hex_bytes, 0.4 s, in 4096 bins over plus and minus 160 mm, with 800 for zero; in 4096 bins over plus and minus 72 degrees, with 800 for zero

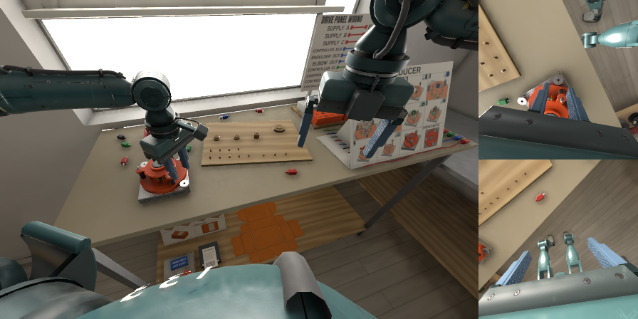R 181 205 260, 0 100 0, 97 0 -26, 110. L -158 333 318, 0 100 0, -48 0 -88, 34. Base. Camera 424, 0 68 73, 100 0 0

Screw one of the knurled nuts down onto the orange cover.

80080080080080080000080580899380480B7F8B1F800800800
